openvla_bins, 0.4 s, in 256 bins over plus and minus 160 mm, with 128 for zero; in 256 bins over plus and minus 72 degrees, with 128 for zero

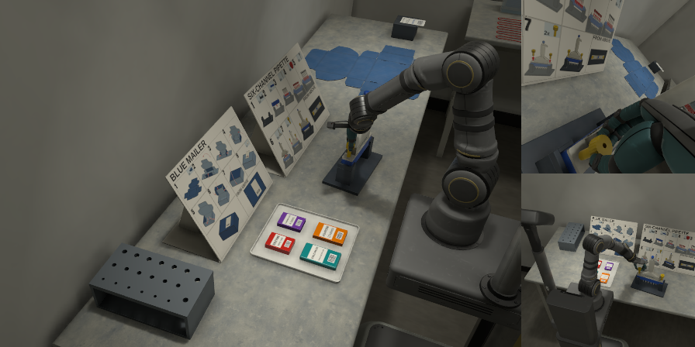R 269 -85 1445, -1 77 64, 20 -62 76, 16, tips 12 26 104, 20 55 105, 5 54 104. Base. Camera 991, 2 -78 -63

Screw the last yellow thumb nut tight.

128 128 128 126 193 182 4 128 129 128 128 126 127 128 127 128 128 128 128
